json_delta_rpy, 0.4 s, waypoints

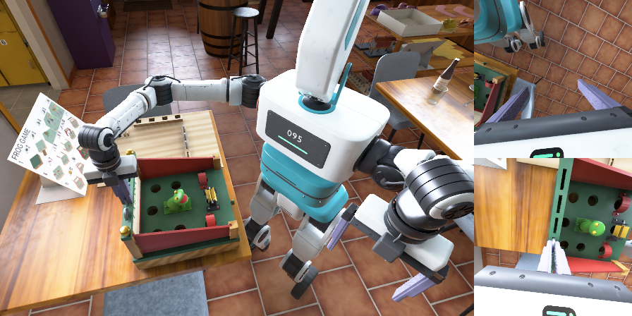R 543 -310 243, 0 0 -100, -85 53 0, 7. L 319 304 419, 0 0 -100, 0 100 0, 128. Base. Camera 647 256 939, -50 -47 -73, -70 71 2

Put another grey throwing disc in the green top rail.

{"right": {"position": {"x": 0.0, "y": 0.0, "z": -4.0}, "rotation": {"roll": -0.2, "pitch": 0.0, "yaw": -0.2}, "grip": 0.17}, "left": {"position": {"x": 0.6, "y": -0.5, "z": 0.5}}}
